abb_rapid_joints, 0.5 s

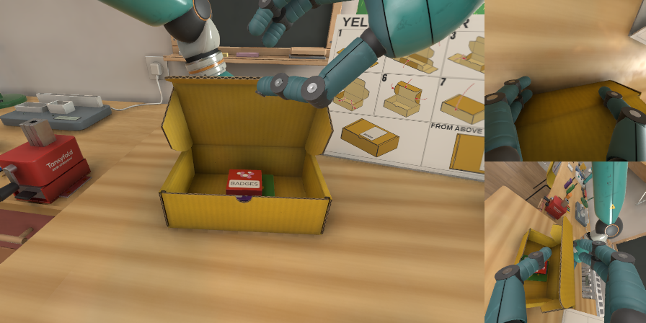R joints 37 35 -17 132 55 -67 36, 444 -27 232, 46 76 -45, 69 1 72, 42, tips 0 -30 145, 12 29 146, -12 29 146. L joints 99 26 -102 52 -56 55 -65, 589 7 43, -1 -31 -95, -15 -94 31, 105, tips 0 62 146, 12 -60 147, -12 -60 147. Torso joints 459. Base. Head 0 32. Camera 196 0 267, 85 0 -53, 0 -100 0
T_ROB_R: MoveAbsJ [37.0,35.1,-16.7,132.3,55.2,-67.2,36.2], vmax, fine, tool0;
T_ROB_R: g_MoveTo 41.7;
T_ROB_R: Set_thumb [0.0,-30.0,145.3];
T_ROB_R: Set_index [11.5,28.6,146.5];
T_ROB_R: Set_middle [-11.5,28.9,146.4];
T_ROB_L: MoveAbsJ [99.2,26.5,-102.3,52.0,-55.9,54.6,-64.7], vmax, fine, tool0;
T_ROB_L: g_MoveTo 104.8;
T_ROB_L: Set_thumb [0.0,61.6,145.9];
T_ROB_L: Set_index [11.5,-60.2,146.8];
T_ROB_L: Set_middle [-11.5,-60.4,147.0];
Set_torso [459.3];
Set_base [0.0,0.0,0.0];
Set_head [0.1,32.0];

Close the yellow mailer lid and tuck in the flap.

T_ROB_R: MoveAbsJ [62.4,33.8,-20.5,110.0,71.6,-95.8,58.6], vmax, fine, tool0;
T_ROB_R: g_MoveTo 44.8;
T_ROB_R: Set_thumb [0.0,-31.0,145.2];
T_ROB_R: Set_index [11.5,29.5,146.4];
T_ROB_R: Set_middle [-11.5,29.8,146.3];
T_ROB_L: MoveAbsJ [99.1,26.4,-102.2,51.9,-55.9,54.6,-64.7], vmax, fine, tool0;
T_ROB_L: g_MoveTo 105.3;
T_ROB_L: Set_thumb [0.0,61.9,145.8];
T_ROB_L: Set_index [11.5,-60.6,146.8];
T_ROB_L: Set_middle [-11.5,-60.8,147.0];
